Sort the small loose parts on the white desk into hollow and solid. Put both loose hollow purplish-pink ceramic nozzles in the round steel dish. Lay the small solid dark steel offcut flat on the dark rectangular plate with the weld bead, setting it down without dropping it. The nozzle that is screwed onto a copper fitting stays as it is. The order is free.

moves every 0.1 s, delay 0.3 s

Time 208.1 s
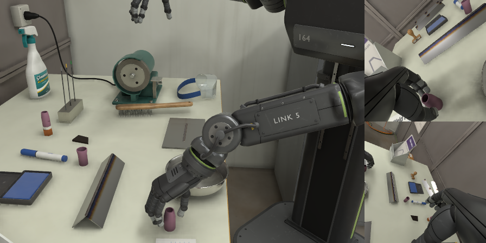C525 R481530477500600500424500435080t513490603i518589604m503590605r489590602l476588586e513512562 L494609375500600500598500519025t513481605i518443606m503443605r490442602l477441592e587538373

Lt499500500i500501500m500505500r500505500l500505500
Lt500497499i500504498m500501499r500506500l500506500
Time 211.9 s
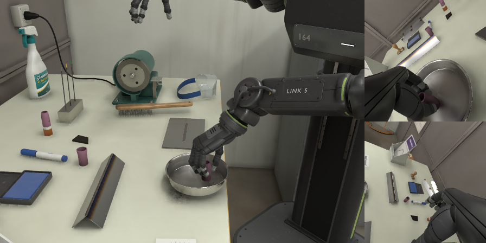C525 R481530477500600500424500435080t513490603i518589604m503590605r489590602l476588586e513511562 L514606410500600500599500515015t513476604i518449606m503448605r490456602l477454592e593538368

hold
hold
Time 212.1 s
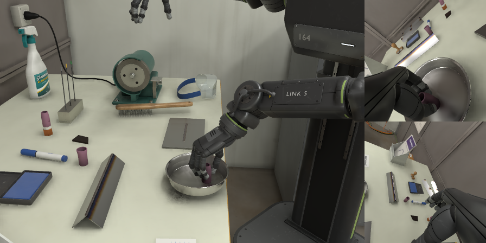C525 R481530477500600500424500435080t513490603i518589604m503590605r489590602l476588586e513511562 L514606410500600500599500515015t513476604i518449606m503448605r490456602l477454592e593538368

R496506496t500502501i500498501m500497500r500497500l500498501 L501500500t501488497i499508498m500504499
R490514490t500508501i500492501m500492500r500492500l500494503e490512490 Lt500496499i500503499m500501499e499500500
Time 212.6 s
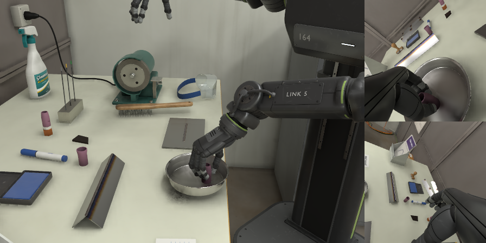C525 R480531476500600500424500435080t513492604i518586605m503586605r490586602l476585587e512513561 L514606410500600500599500515015t513477605i518449606m503448605r490456602l477454592e593539368

R465544463t500505500i500499500m500499500r500494500l501494502e477522467 L501498500t500502500i500498500m500497500r500497500l500496500
R463546461500501501500t500503500i500499500m500499500r500499500l500493502e478522465 L501492500t500505500i500493500m500494500r500493500l500494500
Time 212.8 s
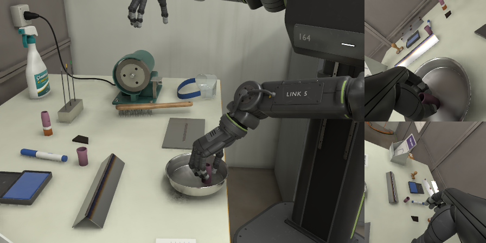C525 R476536473500600500424500435064t513500605i518577605m503578605r490578602l476581590e509516558 L514606410500600500599500515018t513478605i518448606m503447605r490455602l477454592e593538368

R463547461t500503500i500499500m500499500r500498500l500495501e480524463 L501485500t500509499i500488499m500489500r500483500l500483500
R462547461t500509500i500495500m500496500e482528460 L502473500t500513500i500484499m500486500r500479500l499482501
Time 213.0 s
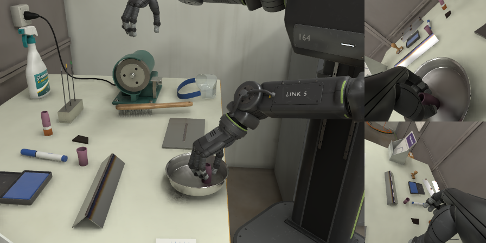C525 R470542467501600500424501435054t513506604i518572606m503573605r490572602l477577591e506520553 L514606410500600500599500515020t513479605i518447606m503446605r490453602l477452592e593538368

R463548461t500502500i500499500m500498500r500498500 L503463498t500509500m500489500l500486500
R463549461t500502500i500499500m500499500 L510454490i500494500r500491500l501492499
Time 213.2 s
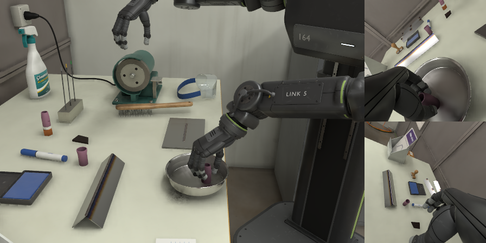C525 R466548463501600500424501435055t513506604i518574605m503575605r490573602l477573592e502523547 L514605410500600500599500515025t513481605i518443606m503443605r490450602l477449592e593538368

R464551462t500497500m500498500 L518451480l501494499e520467479
R465551463i500499500 L529456468r500498500
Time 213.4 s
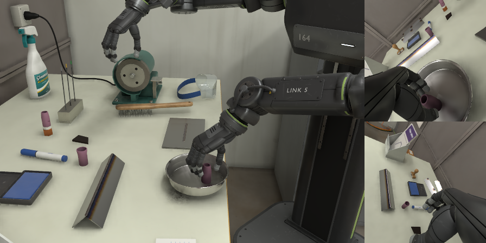C525 R458556455501600501424501435047t513512605i518571606m503572605r490571602l477572592e500527541 L514600410500600500599500515046t513490605i518431605m503432605r490433602l476433593e594535367

R466553465 L537464458
R467554467499501502500 L543473452
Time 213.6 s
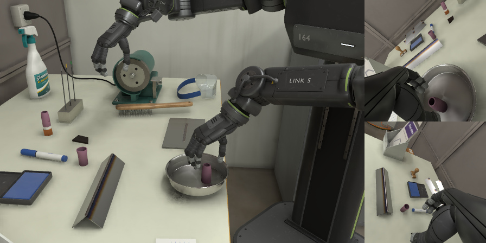C525 R452564449501600501424501435048t513510605i518571606m503571605r490571602l477572592e498532534 L516593408500600500599500515049t513492605i518430605m503430605r489430602l477430592e596531364

R469556469 L546479449
R474554473 L547483447e563481480
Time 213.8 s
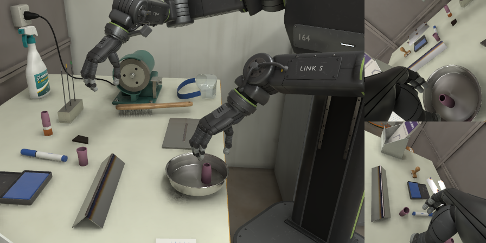C525 R447572443501600501424501435048t513509605i518570606m503570605r490571602l477572592e496535527 L520586402500600499599500515049t513492605i518430605m503430605r489429602l477428592e602526359

R479551478 L547487447
R485542485 L547488446
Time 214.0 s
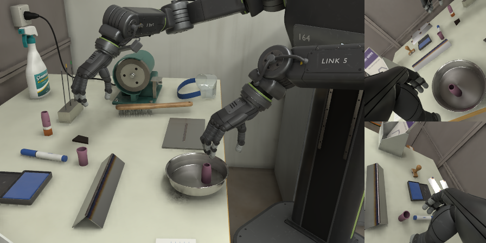C525 R443578440501600501424501436048t513509605i518570606m503570605r490571602l477572592e496539520 L525584396500600499599500515049t513492605i518430605m503430605r489429602l477427592e611523355

R490533490 L547489447
R495521495 L545491451
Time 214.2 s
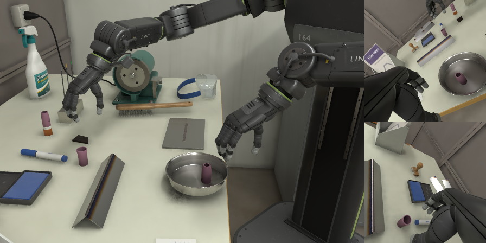C525 R438589434501600500423501436048t513509605i518570606m503570605r490571602l477572592e496542513 L534581386500600499599500514049t513492605i518430605m503430605r490429602l477427592e621520352

L540492456
L532493465
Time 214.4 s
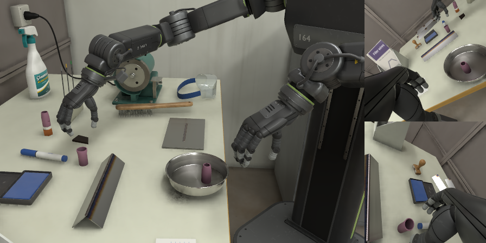C525 R436595432500600500424501436048t513509605i518570606m503570605r490571602l477572592e497544509 L541579378500600500599500514049t513492605i518430605m503430605r490429602l477427592e632518351

R500501501 L523495474500500500500
L514496484
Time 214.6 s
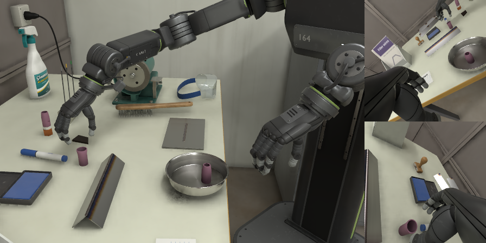C525 R435597432500600500423500436048t513509605i518570606m503570605r490571602l477572592e497545508 L546578372500600500599500514049t513492605i518430605m503430605r490429602l477427592e641517351

hold
hold
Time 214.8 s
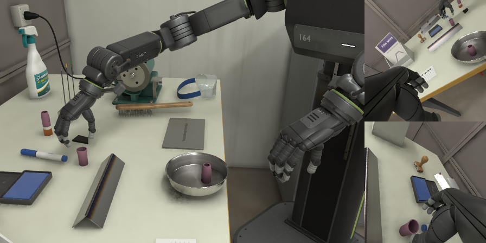C525 R435598431500600500423500436048t513509605i518570606m503570605r490571602l477572592e497545507 L551577367500600500599500514049t513492605i518430605m503430605r489429602l477427592e646517351

hold
hold
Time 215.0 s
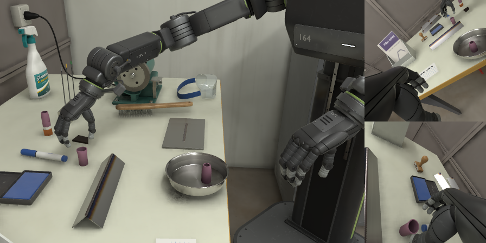C525 R435598431500600500423500436048t513509605i518570606m503570605r490571602l477572592e497545508 L553576364500600500599500514049t513492605i518430605m503430605r490429602l477427592e648516352

L501500501
hold
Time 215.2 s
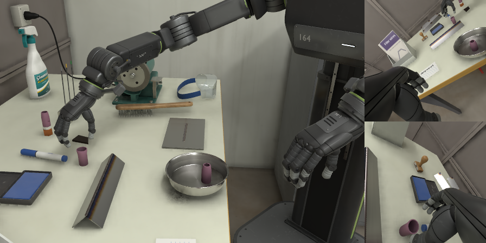C525 R435598432500600500423500436048t513509605i518570606m503570605r490571602l477572592e497545508 L553577364500600500599500514049t513492605i518430605m503430605r490429602l477427592e649516352

hold
R502498501
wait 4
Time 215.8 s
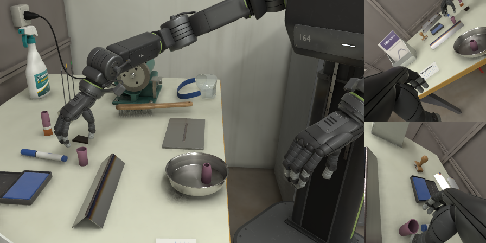C525 R435598432500600500423500436048t513509605i518570606m503570605r490571602l477572592e497545508 L553577364500600500599500514049t513492605i518430605m503430605r490429602l477427592e649516352

R501503501t500505500i500495500m500495500r500495500l500496500
R501508500
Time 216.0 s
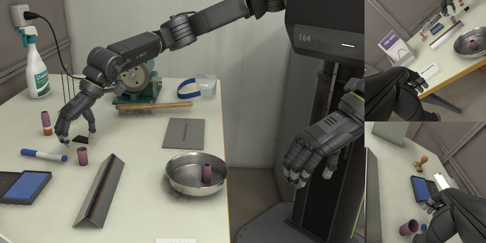C525 R435597432500600500423500436048t513509605i518570606m503570605r490570602l477572592e497545508 L553577364500600500599500514049t513492605i518430605m503430605r490429602l477427592e649516352

R502515500m500495500r500495500l500496500
R502519500t500504500i500495500m500495500r500495500l500496500
R501522501t500504500i500494500m500495500r500495500l500496500
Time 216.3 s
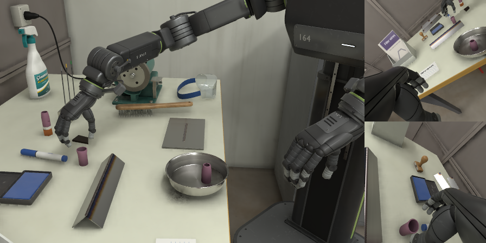C525 R435598432500600500423500436042t513512605i518567606m503566605r490567602l477569592e497545508 L553577364500600500599500514049t513492605i518430605m503430605r490429602l477427592e649516352

R501521501t500504500m500495500r500495500l500496500
R501518501t500504500i500494500m500495500r500495500l500496500
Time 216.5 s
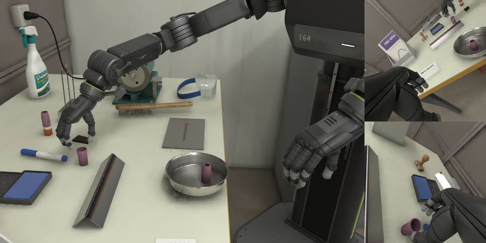C525 R435602431500600500423500436036t513514605i518564606m503563605r490564602l477566592e498546507 L553577364500600500599500514049t513492605i518430605m503430605r490429602l477427592e649516352

R501513501t500504500i500494500m500495500r500495500l500496500
R501508501t500504500i500494500m500495500r500495500l500496500
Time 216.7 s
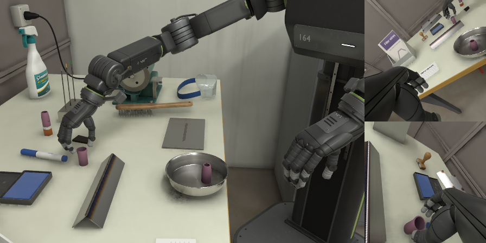C525 R435605432500600500423500436032t513516605i518561606m503561605r490561602l477564592e498548506 L553577364500600500599500514049t513492605i518430605m503430605r490429602l477427592e649516352

R501504501t500505500i500494500m500495500r500495500l500496500
Rt500505500i500494500m500495500r500495500l500495500
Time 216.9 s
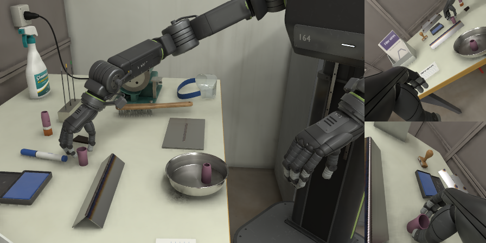C525 R436607432500600500423500436026t513518605i518557606m503558605r490558602l477562592e499548505 L553577364500600500599500514049t513492605i518430605m503430605r490429602l477427592e649516352

Rt500505500i500494500m500495500r500495500l500495500
Rt499500500i500499500m500494500r500494500l500494500
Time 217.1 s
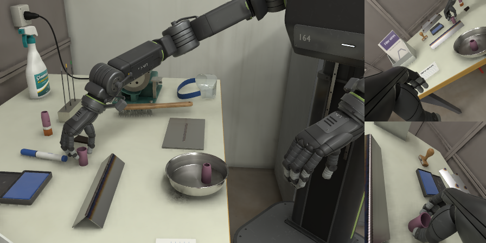C525 R436608432500600500423500436020t513521605i518553606m503554605r490555602l477559592e499549505 L553577364500600500599500514049t513492605i518430605m503430605r490429602l477427592e649516352

R501499501t500504499i500496499m500499499r500493500l500493500
R501494501t500510497i500493497m500498498l500492500
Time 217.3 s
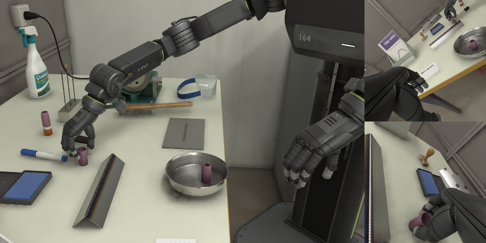C525 R436608432500600500423500436018t513522605i518552606m503552606r490552602l477556592e499549505 L553577364500600500599500514049t513492605i518430605m503430605r490429602l477427592e649516352

R501487501t501516495i499491497m500498498
R501476501t501513497i499493498
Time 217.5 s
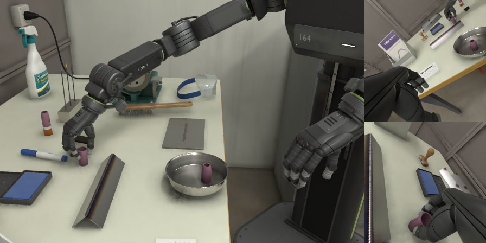C525 R436608432500600500423500436017t513521605i518552606m503551606r490547603l476551592e499549505 L553577364500600500599500514049t513492605i518430605m503430605r490429602l477427592e649516352

R501469500
R501468500i500492497m500496498
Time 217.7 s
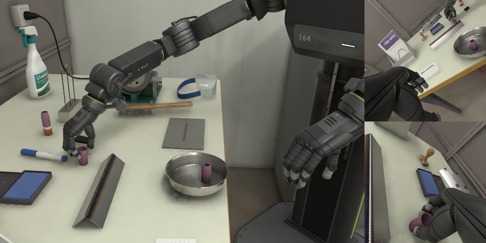C525 R436606432500600500423500436015t512523604i518551606m503552605r490545602l476547592e499548506 L553577364500600500599500514049t513492605i518430605m503430605r490429602l477427592e649516352

R501472500
R501481501i500491497
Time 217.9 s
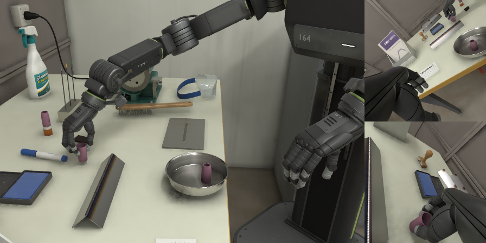C525 R436603432500600500423500436015t512524604i517552606m503552605r490545602l477547592e498547507 L553577364500600500599500514049t513492605i518430605m503430605r490429602l477427592e649516352

Rt502512497
hold
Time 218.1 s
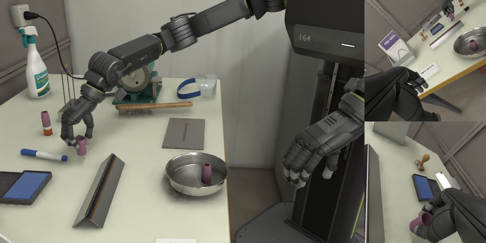C525 R436598432499600500423500436015t512523605i518551606m503552605r490545602l477547592e497545508 L553577364500600500599500514049t513492605i518430605m503430605r490429602l477427592e649516352

Rt502513496
hold
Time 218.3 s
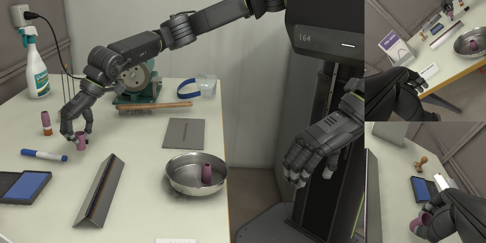C525 R436596432500600500423500436015t512523605i518551606m503552605r490545602l477547592e497544508 L553577364500600500599500514049t513492605i518430605m503430605r490429602l477427592e649516352

hold
R510497498500498500500t502514496i499491497m501496499
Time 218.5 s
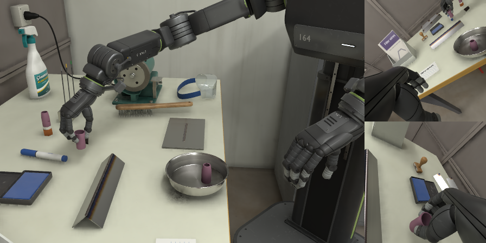C525 R436596432500600500423500436015t513523604i518551606m503552605r490545602l477547592e497544509 L553577364500600500599500514049t513492605i518430605m503430605r490429602l477427592e649516352

R520494496500496500500
R537490491500493500500
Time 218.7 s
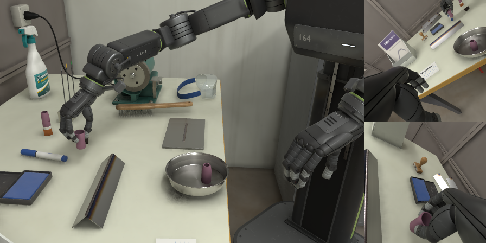C525 R436596432500600500423500436015t513524604i518551606m503552605r490545602l477547592e497544509 L553577364500600500599500514049t513492605i518430605m503430605r490429602l477427592e649516352

R551487488500490500500t502515496i499490497m500495498
R563486485500487499500
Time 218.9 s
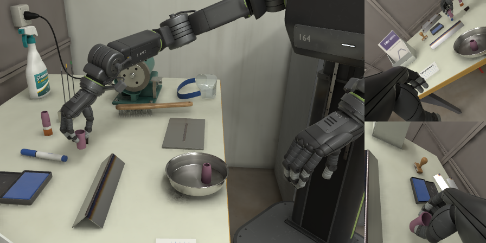C525 R439595431499600500425500434015t513524604i518551606m504552605r490545602l477547592e497544509 L553577364500600500599500514049t513492605i518430605m503430605r490429602l477427592e649516352

R570487484500485499500
R573489483500484499500e504507509
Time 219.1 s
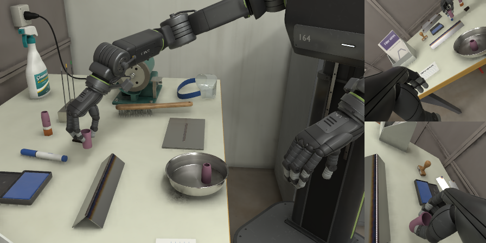C525 R446593429499600500428499430015t513524604i518551606m504552605r490545602l477547592e497544512 L553577364500600500599500514049t513492605i518430605m503430605r490429602l477427592e649516352

R574491482500484499500e504508504
R574494482500484499500
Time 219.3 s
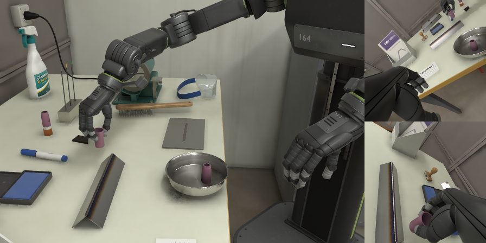C525 R454592427499600500432499426015t513524604i518551606m503552605r490545602l477547592e497544515 L553577364500600500599500514049t513492605i518430605m503430605r490429602l477427592e649516352

R574496482500484499500
R574499482500484499500
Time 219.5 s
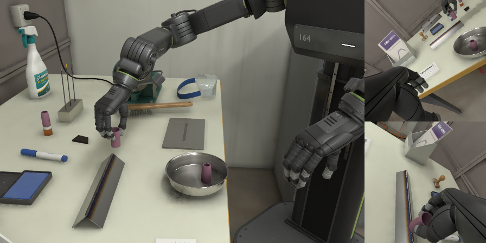C525 R468590423499600500440499420015t513524604i518551606m503552605r490545602l477547592e498546517 L553577364500600500599500514049t513492605i518430605m503430605r490429602l477427592e649516352

R574504482500484499500
R571512483500485499500
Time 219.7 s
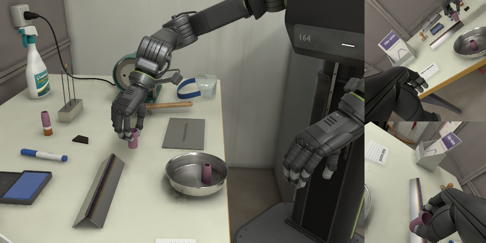C525 R479589420499600500447499415015t513524604i518551606m503552605r490545602l477547592e499547517 L553577364500600500599500514049t513492605i518430605m503430605r490429602l477427592e649516352

R564520485500486499500
R546529490500488499500
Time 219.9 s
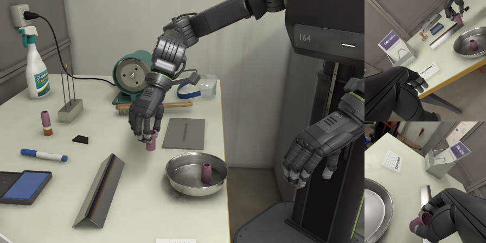C525 R487589418499600500452499412015t513524604i518551606m503552605r490545602l477547592e499548515 L553577364500600500599500514049t513492605i518430605m503430605r490429602l477427592e649516352

R526534495500491499500
R511532499
